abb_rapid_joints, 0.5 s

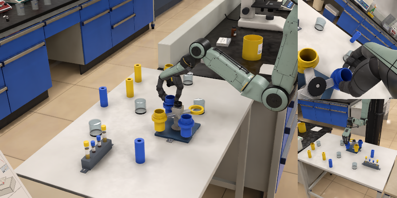R joints -17 2 117 2 -82 -2, 539 170 952, 0 0 -100, 94 34 0, 34, tips 19 28 148, 31 82 150, 8 82 150, -13 52 68. Torso joints 741. Base. Camera -586 1250 1755, 68 -58 -46, -66 -75 -3
MoveAbsJ [-17.3,1.9,116.9,1.7,-82.2,-2.3], vmax, fine, tool0;
g_MoveTo 34.4;
Set_thumb [19.4,28.5,148.3];
Set_index [30.8,82.1,149.5];
Set_middle [8.2,81.8,149.6];
Set_ring [-13.4,51.8,67.6];
Set_torso [741.2];
Set_base [0.0,0.0,0.0];

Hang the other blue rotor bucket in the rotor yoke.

MoveAbsJ [-17.4,1.3,116.0,1.7,-80.5,-2.3], vmax, fine, tool0;
g_MoveTo 19.8;
Set_thumb [19.9,37.9,146.3];
Set_index [30.3,77.5,149.0];
Set_middle [8.2,77.2,148.5];
Set_ring [-13.4,51.9,67.6];
Set_base [0.2,0.0,0.0];
